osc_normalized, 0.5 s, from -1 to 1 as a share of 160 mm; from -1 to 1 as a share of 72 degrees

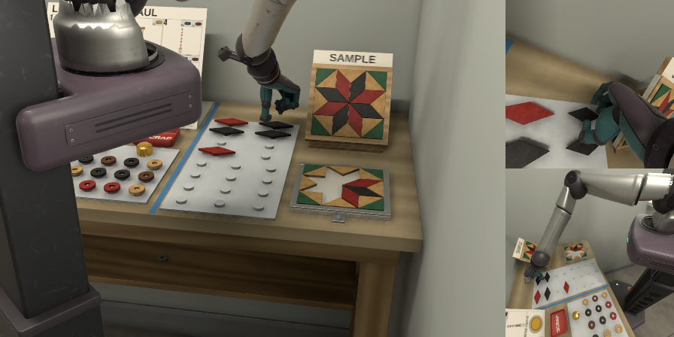R 620 282 25, -1 0 -100, 97 24 -1, 22, tips 17 21 107, 17 72 108, 6 44 74, -10 41 66, -22 39 59. Base. Camera -315 -735 608, 57 68 -46, 76 -65 0

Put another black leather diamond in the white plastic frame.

[0.002, -0.013, 0.000, 0.000, 0.000, 0.000, 0.55, 0.000, 0.000, 0.000, 0.000, 0.000, 0.000, 0.000, 0.000, 0.000, 0.000, 0.000, 0.000, 0.000, 0.000, 0.000, 0.000, 0.000, 0.000]
